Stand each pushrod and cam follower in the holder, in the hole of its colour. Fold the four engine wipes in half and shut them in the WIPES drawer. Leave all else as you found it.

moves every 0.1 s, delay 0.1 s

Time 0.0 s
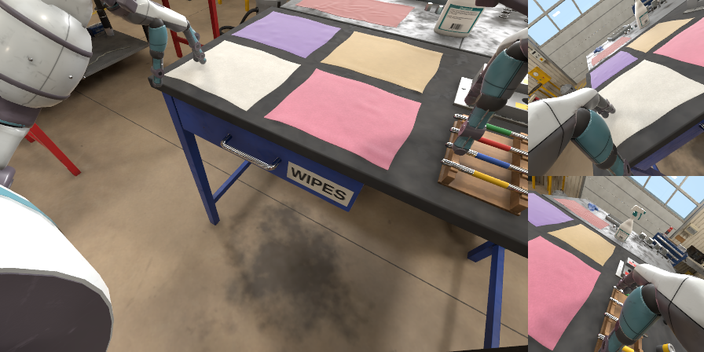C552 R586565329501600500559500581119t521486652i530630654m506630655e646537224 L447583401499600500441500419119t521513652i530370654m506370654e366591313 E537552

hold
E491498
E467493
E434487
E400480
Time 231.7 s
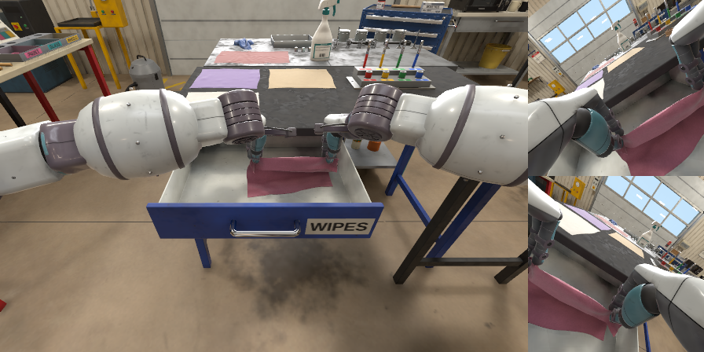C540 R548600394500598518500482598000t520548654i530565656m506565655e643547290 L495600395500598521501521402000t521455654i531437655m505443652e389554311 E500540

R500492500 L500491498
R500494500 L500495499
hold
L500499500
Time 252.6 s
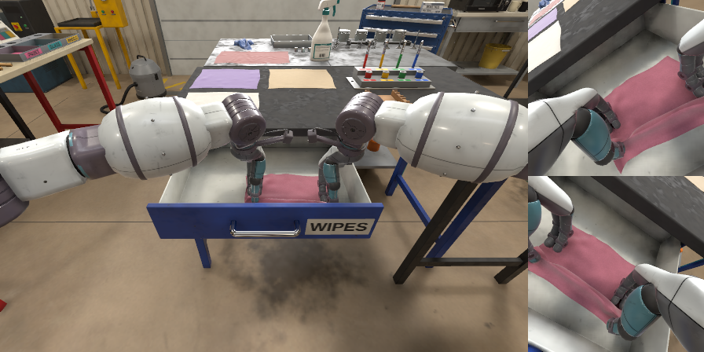C540 R546623368500590456500544590029t521533653i530583655m506583654e637551296 L495624377500594466501466406029t521467653i530418654m506418654e394562312 E500540

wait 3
R500499500 L500498500
R500496500501500500500 L500496500501500500500
R500490500503500500500 L500491500502500500500
R500485500505500500500 L500485500502501500500
R501484503507500500500 L500483501504501500500
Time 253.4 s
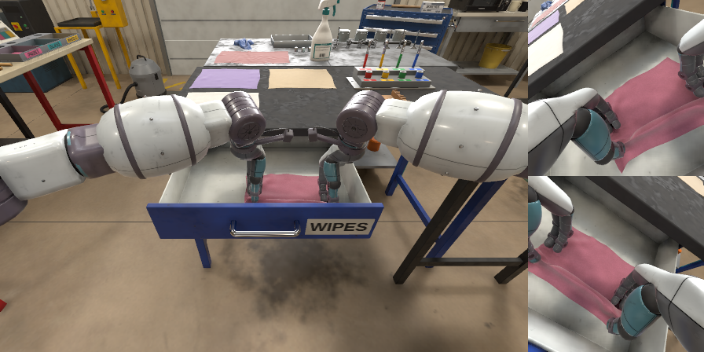C540 R546621368500591458500542591029t521533653i530583655m506583654e638550296 L495622377500594467501467406029t521467653i530418654m506418654e394561312 E500540

R501486508509500500500e505492496 L500485504506500500500
R501491515511500500500 L500491508509500500500
R501496521513500500500 L501495511511500500500
R502502523513500500500 L501500513511500500500e496499498
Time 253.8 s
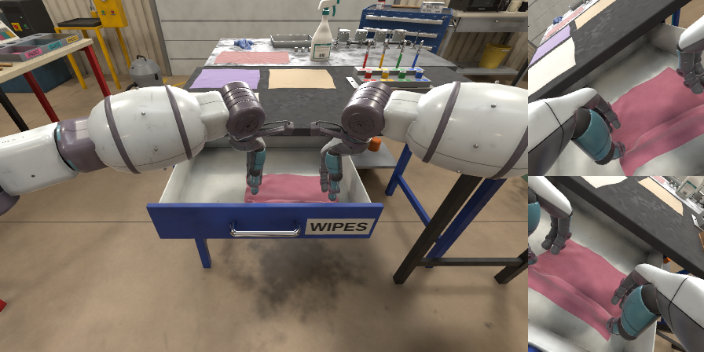C540 R546615372500596470500530596029t521533653i530582655m506583654e640547294 L495615379500597476500476403028t521467653i530418654m506418654e392558312 E500540

R502504523514500500500 L501503513511500500500e497500498
R502507523513500500500 L501507512511500500500e498504498
R502510522512500500500 L501510511510500500500
R502514517510500500500 L500512509507500499500
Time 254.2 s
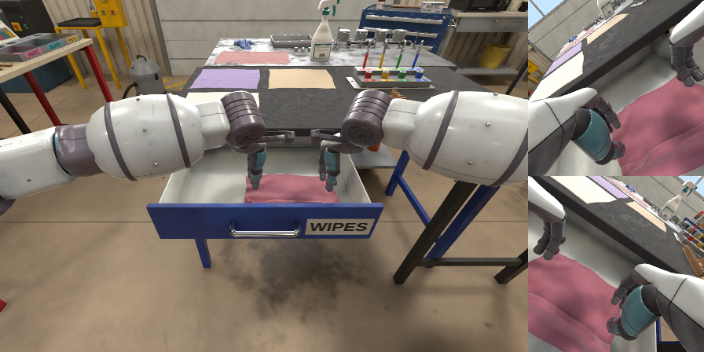C540 R547617383500599489500511599029t521533653i530582655m506583654e640549293 L495617385500600492500492400028t521467653i530418654m506418654e391559311 E500540

R501515512507500500500 L500513507505500499500
R501514507504500500500 L500513503503500500500
R500512503 L500512501502500500500
R500509501501500500500 L500508500
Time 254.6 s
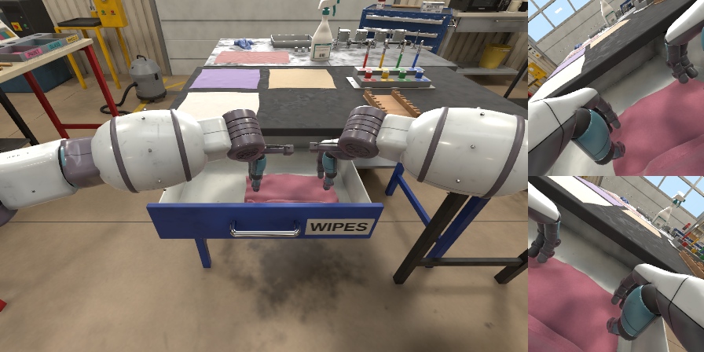C540 R547622389500600500500500600029t521533653i530582655m506583654e640554293 L495622388500600500500500400028t521467653i530418654m506418654e391563310 E500540

R500505500 L500505500
hold
hold
R500500500
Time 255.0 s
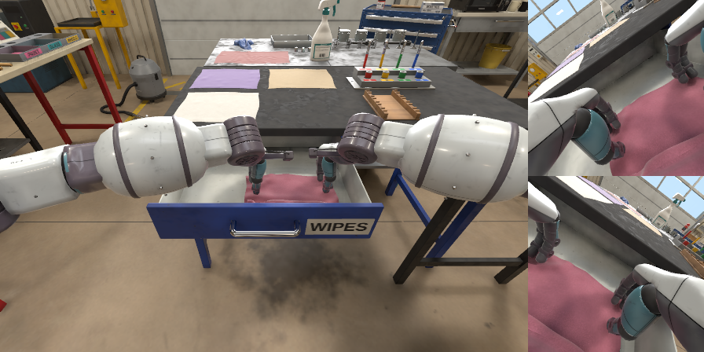C540 R547625390500600501500499600029t521533653i530582655m506583654e640555293 L495625389500600501500501400028t521467653i530418654m506418654e391564310 E500540

hold
R500500500501500500500
R500501499505500500500 L500501499505500500500
R500502498510500500500 L500502498510500500500
R501503497513500500500 L500503497513500500500
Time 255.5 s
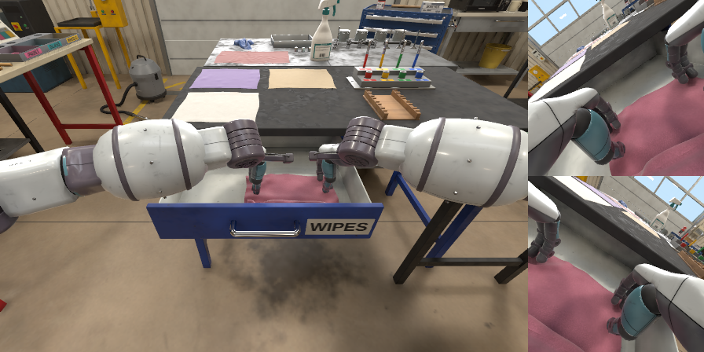C540 R547625390500600508500492600029t521533653i530582655m506583654e641557291 L495625388500600508500508400028t521467653i530418654m506418654e390566309 E500540

R500503498514500500500 L500502497514500500500
R499504499509500500500 L501502498510500500500
L500503500
R500504502501500500500 L500503503
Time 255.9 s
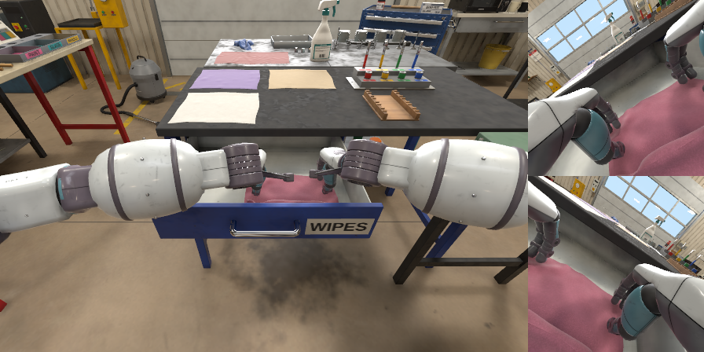C540 R547625390500598521500479598028t521534653i530582655m506583654e643560288 L495625389500598522500522402028t521466653i530418654m506418654e388569307 E500540

R501503504 L500503504
R501503506t501500500 L500503506
R500502509 L500502510t501501500
R500502512t501499500 L500501513
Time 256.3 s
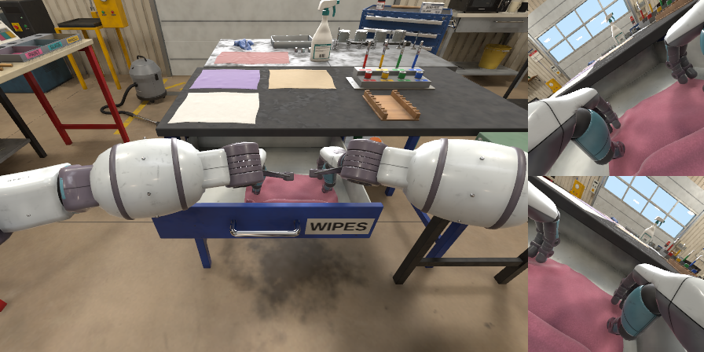C540 R547625392500598522500478598028t521534653i530582655m506583654e643561289 L495625391500598522500522402028t521466653i530418654m506418654e389569308 E500540

R501501515 L500500514
R501500515 L500500515
R500499515 L500499515t500501501
R500499515 L500499514
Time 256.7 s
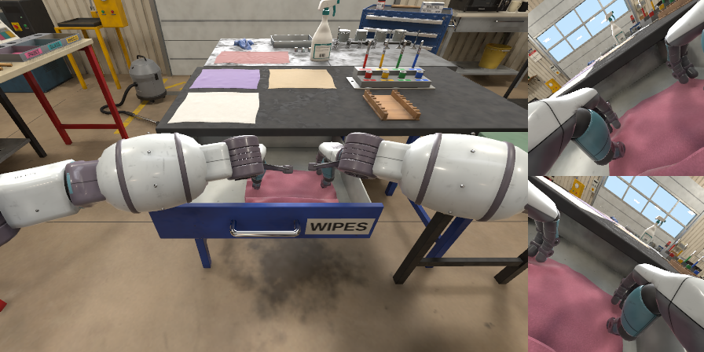C540 R547625397500598521500479598029t522534653i530582655m506583654e641561290 L495625396500598522500522402028t522466653i530418654m506418654e390569308 E500540

R500499514 L500499513
R500500512 L500499512t500499500
R500501510 L501500510
R500502507 L501500508
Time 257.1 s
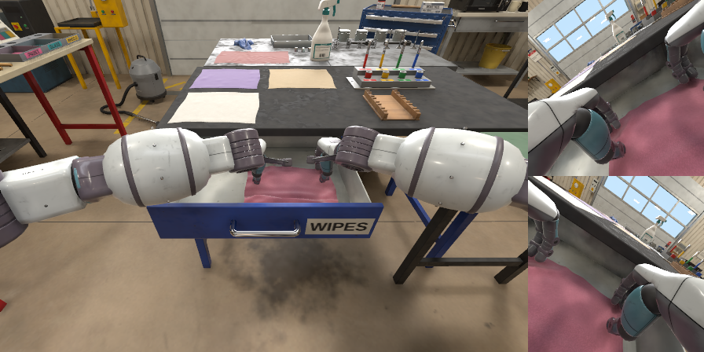C540 R547625403500598522500478598029t522533653i530582655m506583654e638561293 L495625401500598522500522402029t521467654i530418654m506418654e392569309 E500540

R500502505 L500501505
Rt499500500
R500502501
L500500501
hold
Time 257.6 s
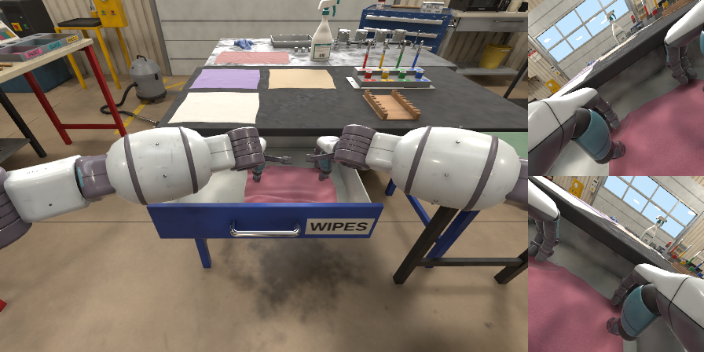C540 R547625405500598522500478598029t521534653i530582655m506583654e637562294 L495625403500598522500522402029t522467654i530418654m506418654e393569310 E500540

hold
R501500500t500499500i500501500m500501500 L500499500i500499500m500499500
R501498500 L500497500t500501499
R500494500t500498500 L500494500499500500500
R500490499499500500500t500499500 L500490499t500501500m500499500
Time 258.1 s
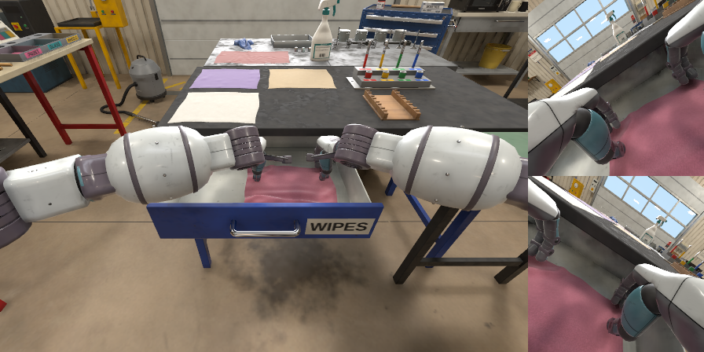C540 R547625405500598522500478598030t521533653i530583655m506584654e637561294 L495624403500598522500522402029t522467653i530417654m506417654e393569310 E500540

R500490495497500500500 L500489495498500500500
R500491490496500500500 L500492490495500500500
R501494483493500500500 L500496483493500500500e496492500
R502497478491500500500 L500498478491500500500e496492500
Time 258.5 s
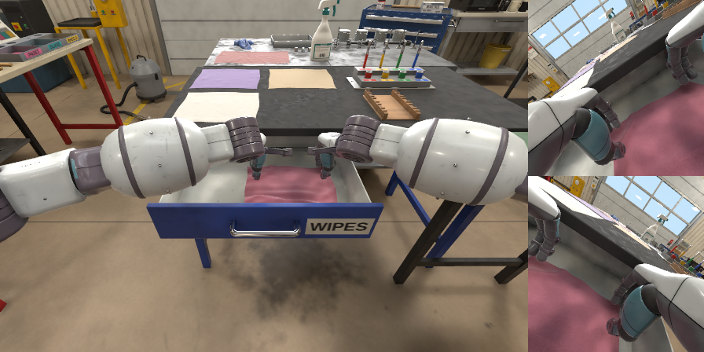C540 R547621401500599517500483599031t521532653i530583655m506584654e638559293 L495620400500599517500517401031t521468653i530417654m506416654e393567310 E500540

R501499477491500500500 L499500477491500500500e496495499
R502501479491500500500 L499501478491500500500
R502505483493500500500e503495498 L499506483493500501500
R501509489495500500500e502496499 L500509488495500500500
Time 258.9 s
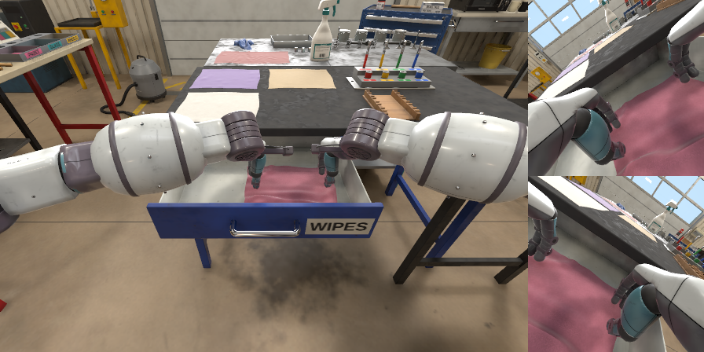C540 R548621391500600504500496600031t521532653i530583655m506584654e641557292 L495620390500600505500505400031t521468653i530417654m506416654e391565310 E500540

R500510494497500500500e500501500 L500511493497500500500
R500510498 L500509498498500500500
R500508499499500500500 L500508500
R500506500 L500506500
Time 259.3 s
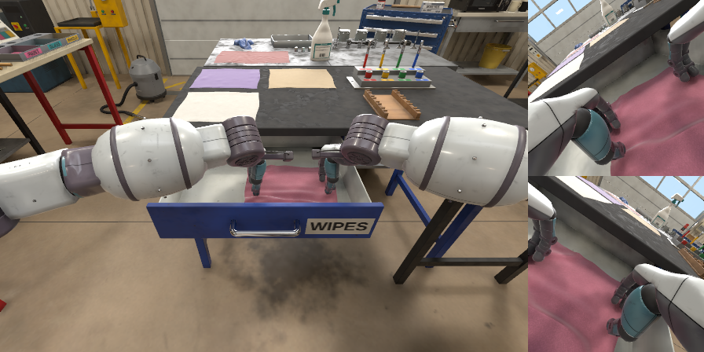C540 R549625388500600501500499600031t521532653i530583655m506584654e641556291 L495624387500600500500500400031t521468653i530417654m506416654e391566309 E500540

R500504500 L500504499
L500502500
R500501500 L500501500
hold
hold
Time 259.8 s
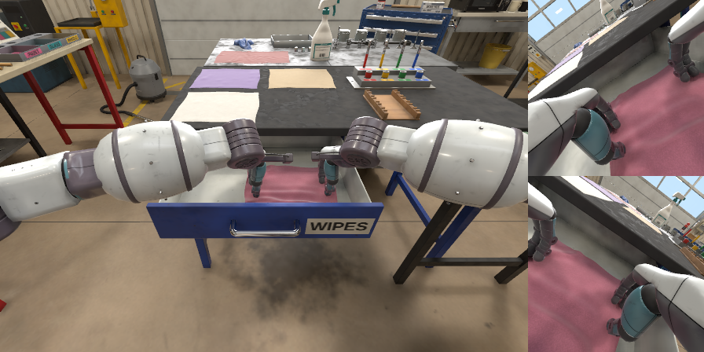C540 R549626388500600501500499600031t521532653i530583655m506584654e641557291 L495626387500600500500500400031t521468653i530417654m506416654e391567309 E500540

hold
R500501500 L500501500
R500502500 L500502500
L500503500
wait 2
Rt501500501
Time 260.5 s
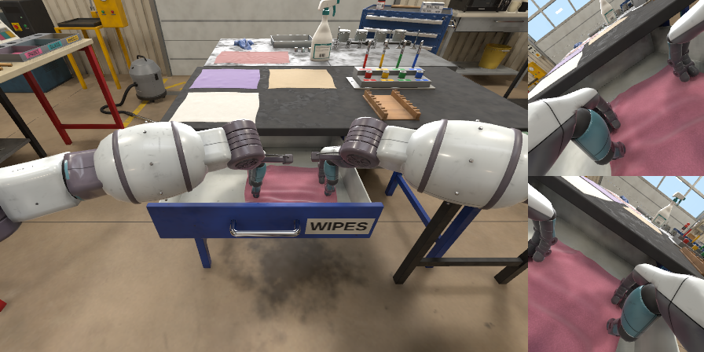C540 R549626389500600500500500600031t521532653i530583655m506584654e641557291 L495626387500600500500500400031t521467653i530417654m506416654e391568309 E500540

hold
Ri499500500 Li500499500
hold
Rt500504500i500496500m500497500 Lt500496500i500503500m500503500
Rt500507500i500494500m500495500 Lt500494500i500505500m500505500
hold
R500503501t500506500i500494500m500495500 L500503501t500495500i500505500m500505500
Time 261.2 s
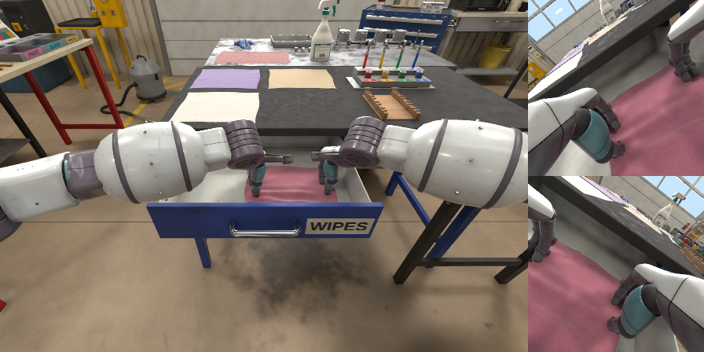C540 R549626389500600500500500600023t521537654i530579655m506580654e641557292 L495626387500600500500500400024t521464654i530420655m506420654e391568309 E500540

Rt500506500i500494500m500495500 Lt500495500i500505500m500505500
Rt500506500i500494500m500495500 Lt500495500i500505500m500505500
Rt500506500i500494500m500495500 Lt500494500i500505500m500505500
Rt500506500i500494500m500495500 Lt500494500i500505500m500505500
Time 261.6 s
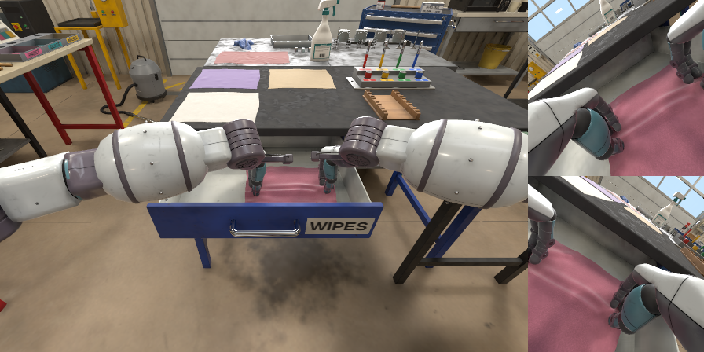C540 R548626389500600500500500600010t521544654i530572655m506575655e641557292 L495626387500600500500500400013t521459654i530426655m506426654e391568309 E500540

Rt501507500i500494500m500494500 L500502500t500493499i500505500m500505500
Rt500507499i500493499m500494499 Lt500493499i500506500m500505500
R501502500t500507499i500493499m500495500 L500503501t500493499i500507499m500506500
Rt500505499i500493499m500495500 Li500509499m500505500
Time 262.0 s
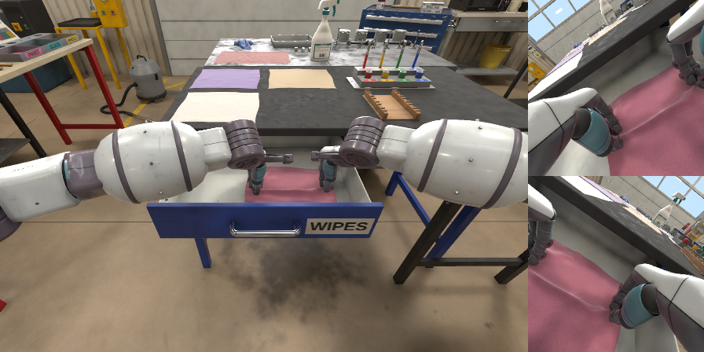C540 R548626389500600500500500600000t521548654i530567655m506569654e641557292 L495626387500600500500500400004t521454653i530429656m506431655e391568309 E500540

Rt500504499i500498499m500495500 Lt500501500i500507499m500505500
R500503500m500494500 Li500506499m500505500
Rt501506498i500495498m500498499 Lt501495498m500502499
Rt502517494i499489496m500496497 Lt502483495i500510496m501504498
